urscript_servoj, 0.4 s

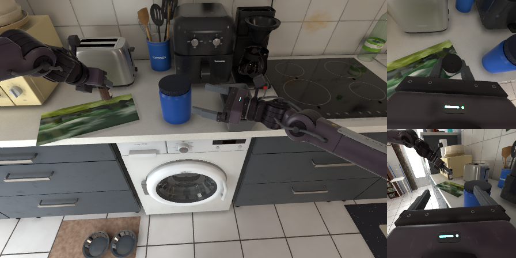R joints 60 54 -75 94 -2 28 70, 616 -59 1120, 40 92 -1, 92 -40 0, 110. L joints 114 43 -124 76 -35 2 119, 749 276 1095, 69 -14 -71, -19 -98 1, 41. Torso joints 769. Camera 138 -4 1482, 70 -4 -72, -6 -100 0
servoj([1.0558, 0.9500, -1.3036, 1.6449, -0.0314, 0.4971, 1.2242]) # right
rq_move(1) # right
servoj([1.9849, 0.7498, -2.1715, 1.3323, -0.6104, 0.0307, 2.0684]) # left
rq_move(160) # left
set_torso([0.769])

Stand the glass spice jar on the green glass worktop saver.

servoj([1.0555, 0.9502, -1.3036, 1.6446, -0.0309, 0.4981, 1.2240]) # right
servoj([1.8375, 0.7417, -2.1598, 1.0877, -0.5440, 0.0701, 2.0217]) # left
rq_move(182) # left
